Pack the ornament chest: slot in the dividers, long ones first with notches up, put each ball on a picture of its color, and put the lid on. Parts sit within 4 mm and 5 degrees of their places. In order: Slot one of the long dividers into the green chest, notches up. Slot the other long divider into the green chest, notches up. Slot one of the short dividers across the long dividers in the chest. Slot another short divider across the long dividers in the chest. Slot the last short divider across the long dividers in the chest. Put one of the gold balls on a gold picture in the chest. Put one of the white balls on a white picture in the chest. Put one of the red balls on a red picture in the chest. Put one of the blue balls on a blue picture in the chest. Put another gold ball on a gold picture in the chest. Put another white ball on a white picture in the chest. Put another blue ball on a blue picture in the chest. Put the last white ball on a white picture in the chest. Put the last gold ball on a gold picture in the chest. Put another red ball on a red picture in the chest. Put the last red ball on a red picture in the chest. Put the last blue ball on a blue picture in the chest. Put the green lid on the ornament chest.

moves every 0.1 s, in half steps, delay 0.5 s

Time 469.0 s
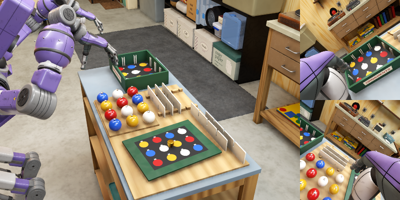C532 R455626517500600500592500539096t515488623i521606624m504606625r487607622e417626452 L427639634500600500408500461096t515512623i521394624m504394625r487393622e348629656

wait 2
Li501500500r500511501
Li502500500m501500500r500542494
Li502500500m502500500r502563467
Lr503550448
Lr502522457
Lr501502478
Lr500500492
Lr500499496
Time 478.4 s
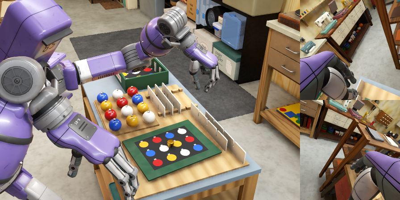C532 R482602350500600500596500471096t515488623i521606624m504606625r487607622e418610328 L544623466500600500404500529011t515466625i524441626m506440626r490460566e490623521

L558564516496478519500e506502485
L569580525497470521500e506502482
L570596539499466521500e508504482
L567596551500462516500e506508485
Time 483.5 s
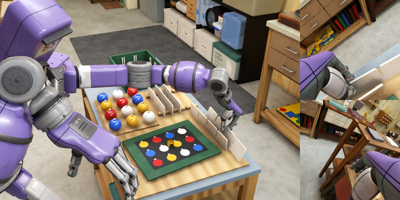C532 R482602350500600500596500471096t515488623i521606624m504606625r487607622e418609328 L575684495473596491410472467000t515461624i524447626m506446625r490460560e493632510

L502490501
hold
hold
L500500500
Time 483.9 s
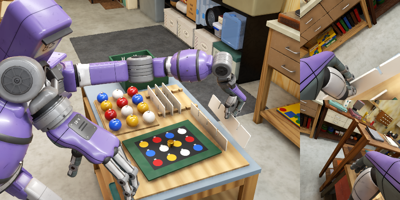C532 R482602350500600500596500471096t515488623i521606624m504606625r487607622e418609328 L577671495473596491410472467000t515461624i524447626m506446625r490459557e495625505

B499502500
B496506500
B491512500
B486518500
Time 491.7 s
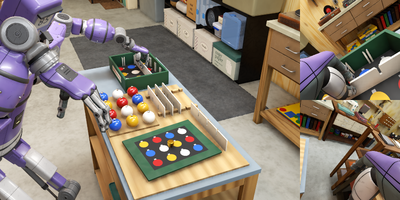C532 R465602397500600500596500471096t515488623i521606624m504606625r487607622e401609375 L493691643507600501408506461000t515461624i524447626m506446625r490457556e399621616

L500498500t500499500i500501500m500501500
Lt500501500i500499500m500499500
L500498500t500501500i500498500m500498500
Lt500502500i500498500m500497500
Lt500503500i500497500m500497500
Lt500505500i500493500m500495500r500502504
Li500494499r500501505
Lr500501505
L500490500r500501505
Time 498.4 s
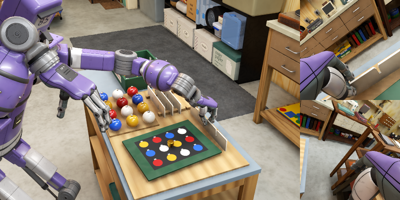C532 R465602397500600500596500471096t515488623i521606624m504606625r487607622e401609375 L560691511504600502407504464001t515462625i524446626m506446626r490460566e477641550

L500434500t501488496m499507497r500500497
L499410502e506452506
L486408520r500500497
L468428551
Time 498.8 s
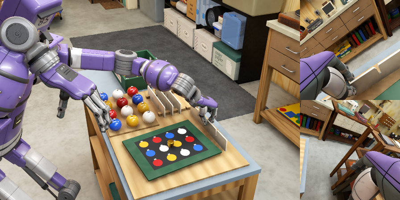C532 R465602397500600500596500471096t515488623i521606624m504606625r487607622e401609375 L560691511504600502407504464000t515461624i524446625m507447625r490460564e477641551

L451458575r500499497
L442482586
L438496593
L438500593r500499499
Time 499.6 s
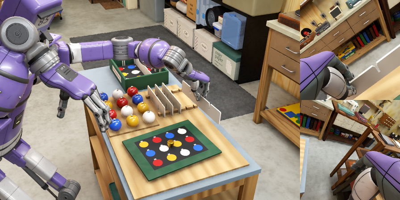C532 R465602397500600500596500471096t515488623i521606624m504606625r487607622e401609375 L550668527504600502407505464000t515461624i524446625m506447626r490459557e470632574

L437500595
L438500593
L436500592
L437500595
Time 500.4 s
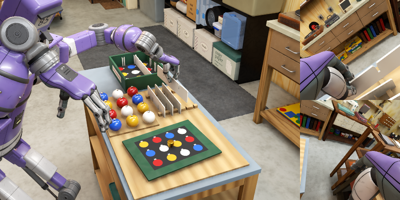C532 R465602397500600500596500471096t515488623i521606624m504606625r487607622e401610375 L523668567504600502407505464000t515461624i524446625m506447626r490457556e437628607

L438500593
L437498595
L436500592
L438500593
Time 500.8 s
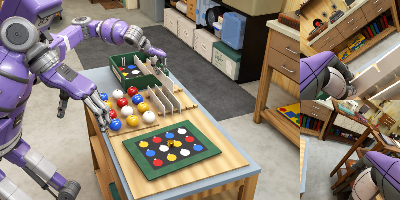C532 R465602397500600500596500471096t515488623i521606624m504606625r487607622e401610375 L510668587504600502407505464000t515461624i524446625m506447626r490457556e416622615

L438500593e424492490
L439500592e434500489
L445500581501500498500
L453504572
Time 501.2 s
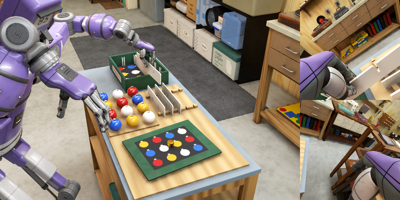C532 R465602397500600500596500471096t515488623i521606624m504606625r487607622e401609375 L497668606504600502407504464000t515461624i524446625m506447626r490457556e396619616

L463510555
L476516537
L487514522
L494508510
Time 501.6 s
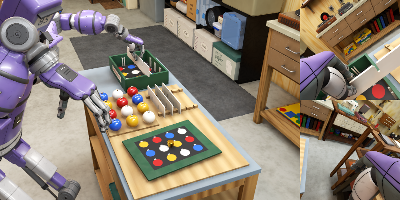C532 R465602397500600500596500471096t515488623i521606624m504606625r487607622e401609375 L484668625504600502407504464000t515461624i524446625m506447626r490457556e383618614

hold
hold
hold
L501502498504506498500t501489497m499507496
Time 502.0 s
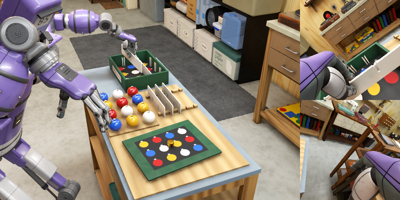C532 R465602397500600500596500471096t515488623i521606624m504606625r487607622e401609375 L477671636505600502407505464000t515461624i524446625m506447626r490457556e378619612

L501506498505510496500
L498510499502508497500
L498512499
L500516500
L500522500
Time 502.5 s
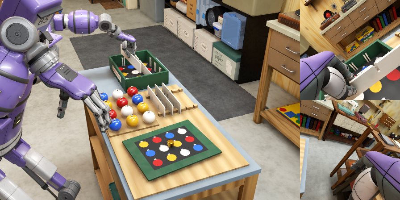C532 R465602397500600500596500471096t515488623i521606624m504606625r487607622e401609375 L476671637505600502407505465000t515461624i524446625m506447626r490457556e378619612

L500526500e502512501
L500524500
L500516500
hold
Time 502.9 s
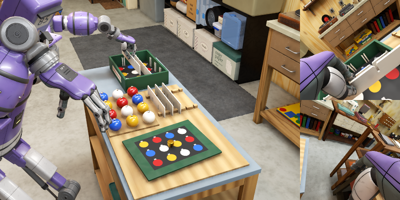C532 R465602397500600500596500471096t515488623i521606624m504606625r487607622e401609375 L476673636507600504405508469000t515461625i524446625m506447625r490457556e377620612

hold
hold
L500484500
L500466500t500489496
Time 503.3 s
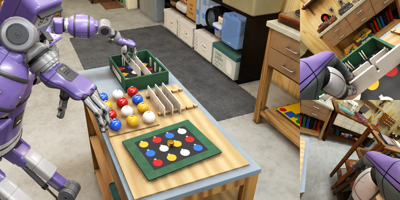C532 R465602397500600500596500471096t515488623i521606624m504606625r487607622e401609375 L476678636507600504405508469000t515461625i524446625m506447625r490457556e378621612

L500462500
L500470500
L500482500
hold
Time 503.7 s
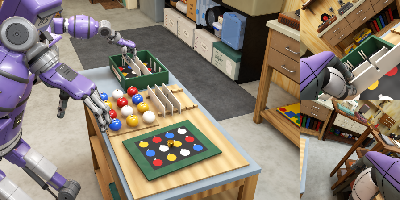C532 R465602397500600500596500471096t515488623i521606624m504606625r487607622e401609375 L476676636507600504405508469000t515461625i524446625m506447625r490457556e378621612

hold
hold
L500504500496504502500
L502506501494504506500
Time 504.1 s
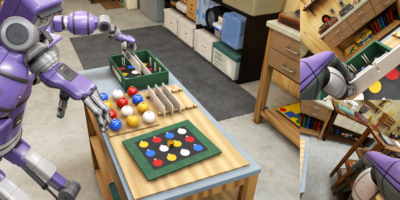C532 R465602397500600500596500471096t515488623i521606624m504606625r487607622e401609375 L476671636507600504405508469000t515461625i524446625m506447625r490457556e377620612

L502510501495504504500
L500512500
L500516500
L500522500
L500526500
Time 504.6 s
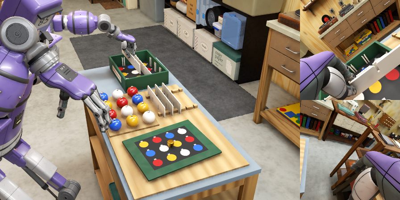C532 R465602397500600500596500471096t515488623i521606624m504606625r487607622e401609375 L476672636506600502405506471000t515461625i524446625m506447625r490457556e378620612

L500524500
L500514500
hold
hold
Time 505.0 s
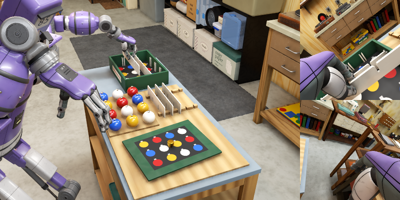C532 R465602397500600500596500471096t515488623i521606624m504606625r487607622e401609375 L477675636505600501404504472000t515461625i524446625m506447625r490457556e379620613

hold
L500516500
L500532500e503512502
L500542500e503512502
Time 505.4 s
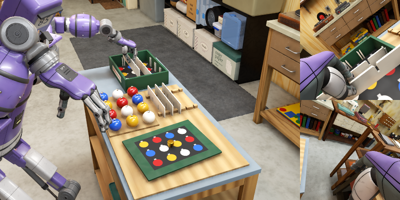C532 R465602397500600500596500471096t515488623i521606624m504606625r487607622e401609375 L477679636505600501404505472000t515461625i524446625m506447625r490457556e379621613

L500544500e510512503
L500538500e508508502
L501530498e508506502
L500518500e502506501
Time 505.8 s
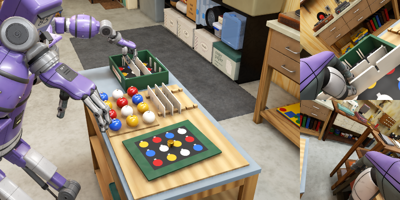C532 R465602397500600500596500471096t515488623i521606624m504606625r487607622e401609375 L476682636504600501404504472000t515461625i524446625m506447625r490457556e380622613

L500510500
L500504500
hold
hold
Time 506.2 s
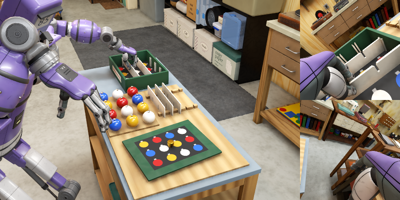C532 R465602397500600500596500471096t515488623i521606624m504606625r487607622e401609375 L477690636504600501404504472000t515461625i524446625m506447625r490457556e381624614

Lt499494498i499503499m500503499
L500498500t499500500i500501500m500501500
Lt500501500i500499500m500499500
L500498500t500501500i500498500m500498500
Lt500502500i500497500m500497500
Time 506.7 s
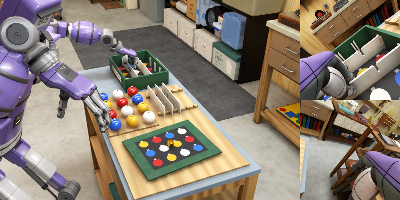C532 R465602397500600500596500471096t515488623i521606624m504606625r487607622e401609375 L477691636505600501404505472000t515461625i524446625m506447625r490457556e381624614

Lt500502500i500497500m500497500
Lt500505500i500494500m500493500r500501504
Lr500503506
Li500497500r500503507
L500486500r500501505
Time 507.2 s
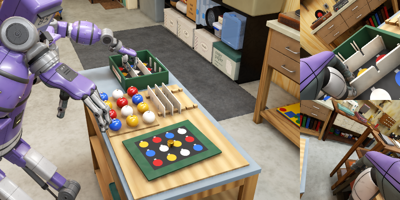C532 R465602397500600500596500471096t515488623i521606624m504606625r487607622e401609375 L477691636505600501404505472004t515463625i524444626m506445626r490457556e381624614

L500462500r500500504
L500442500
L500432500
L500438500
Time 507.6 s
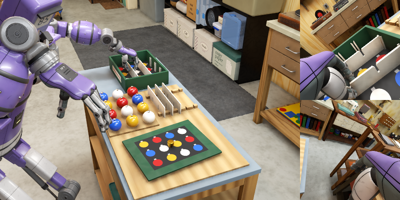C532 R465602397500600500596500471096t515488623i521606624m504606625r487607622e401609375 L477690636504600501404504472015t514468625i524438626m506438626r490460563e381624614

L500452500e498496499
L500470500
hold
L500498500
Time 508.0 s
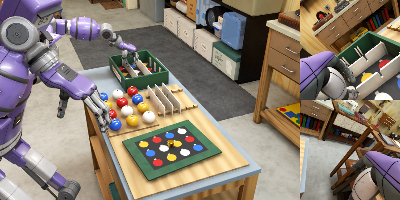C532 R465602397500600500596500471096t515488623i521606624m504606625r487607622e401609375 L477680636505600501404505472015t515468625i524438626m506438626r490460565e379621613

hold
hold
B499501500
B497504500
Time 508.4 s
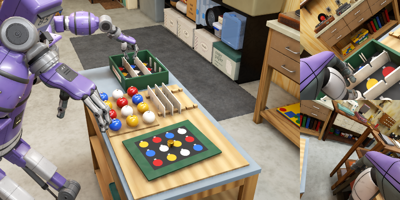C532 R465602397500600500596500471096t515488623i521606624m504606625r487607622e401609375 L477673636505600501404505472015t515468625i524438626m506438626r490460566e379621613

B493509500
B489514500
L498502503 B486519500
B483524500
B480527500
B477530500
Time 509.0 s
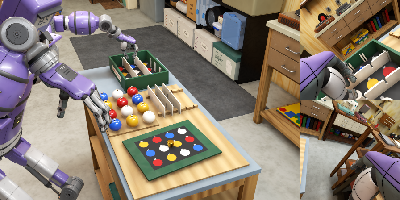C532 R465603399500600500596500471096t515488623i521606624m504606625r487607622e400609377 L476673638504600501404505472015t515468625i524438626m506438626r490460566e378620615

B475532500
B473535500
B472537499
B471539499
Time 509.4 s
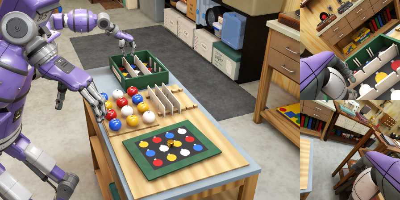C532 R461602410500600500596500471096t515488623i521606624m504606625r487607622e396609388 L472673649504600501404504472015t515468625i524438626m506438626r490460566e374620626

B471539500
B471538500
B471537500
B471537500
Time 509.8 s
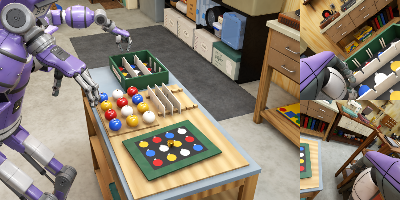C532 R454602427500600500596500471096t515488623i521606624m504606625r487607622e390609405 L466673666505600501404505472015t515468625i524438626m506438626r490460566e368620643

B473536500
B475534500
B477531500
B479527500
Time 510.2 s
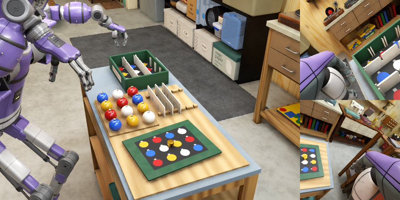C532 R447602446500600500596500471096t515488623i521606624m504606625r487607622e383609424 L459673685505600501404505472015t515468625i524438626m506438626r490460566e361620662

B482523500
B486519500
B489515500
B492510500
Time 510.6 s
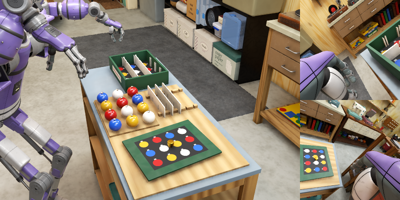C532 R441602463500600500596500471096t515488623i521606624m504606625r487607622e377609440 L452673702505600501404505472015t515468625i524438626m506438626r490460566e355621679

B496505500
hold
hold
hold
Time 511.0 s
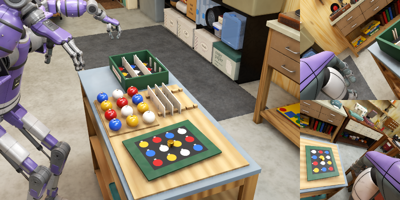C532 R437602474500600500596500471096t515488623i521606624m504606625r487607622e373609450 L449673713505600500404505472015t515468625i524438626m506438626r490460566e351621689

hold
hold
L509500477
L520500451
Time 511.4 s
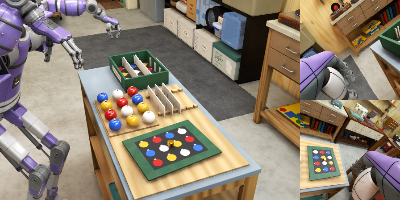C532 R437602474500600500596500471096t515488623i521606624m504606625r487607622e372609452 L448673713505600501404505472015t515468625i524438626m506438626r490460566e350621690

L530500427501500498500
L534500411502498497500e520498505
L539500400
L540500398499498497500
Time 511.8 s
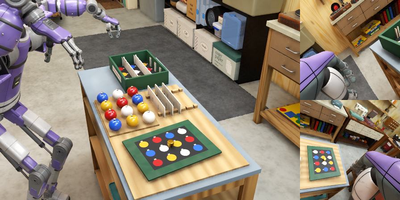C532 R436602474500600500596500471096t515488623i521606624m504606625r487607622e372609452 L449673712505600501404505472015t515468625i524438626m506438626r490460566e350620690

L541500396499500497500
L540500398500500496500e558512509
L540500398e567518509
L542500395501498498500e582516507
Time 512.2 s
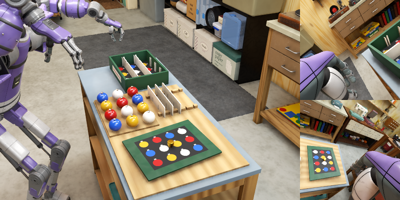C532 R436602474500600500596500471096t515488623i521606624m504606625r487607622e372609452 L456673694506600502405506471015t515468625i524438626m506438626r490460566e355619691

L541500396501498498500e590512502
L539502395501498498500e598518495
L541498396500498496500
L541500396
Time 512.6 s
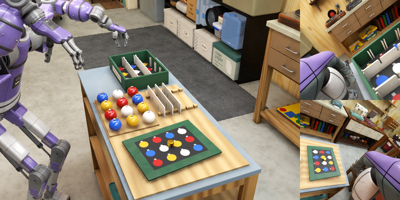C532 R436602474500600500596500471096t515488623i521606624m504606625r487607622e372609452 L465673670509600502405509470015t515468625i524438626m506438626r490460566e367621693

L540502398501500498500
L542502395502500497500
L541502396502498497500
L540500398
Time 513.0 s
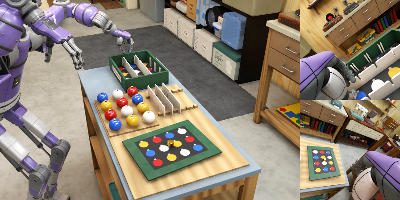C532 R436602474500600500596500471096t515488623i521606624m504606625r487607622e372609452 L473673651510599503405511469015t515468625i524438626m506438626r490460566e387624692

L541498396499498497500
L540500398500500496500e592508424
L540500393502500497500e587504417
L539498395502500497500
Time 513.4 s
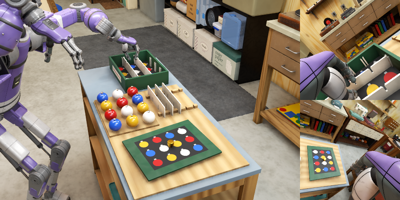C532 R437602474500600500596500471096t515488623i521606624m504606625r487607622e372609452 L481673629512599504406513468015t515468625i524438626m506438626r490460566e411629683

L538500397499498497500
L541502396499498497500
L542500395502500497500
L540500398502500497500
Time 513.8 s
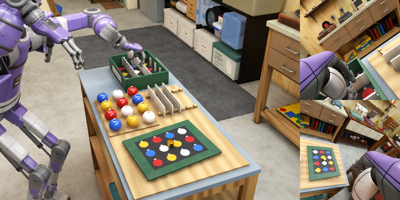C532 R436602474500600500596500471096t515488623i521606624m504606625r487607622e373610452 L490673607514599505407515468015t515468625i524438626m506438626r490460566e431631667

L539502400500498496500e534498399
L537504403500498496500e526496401
L531514416500500496500
L523526437
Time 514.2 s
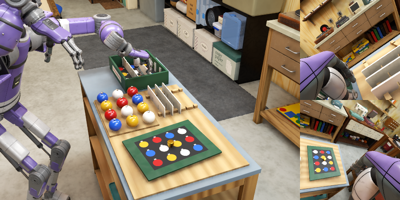C532 R437602474500600500596500471096t515488623i521606624m504606625r487607622e372609452 L498673585515599506407516467015t515468625i524438626m506438626r490460566e444634646

L515534463499500497500
L508534482
L503522495
hold
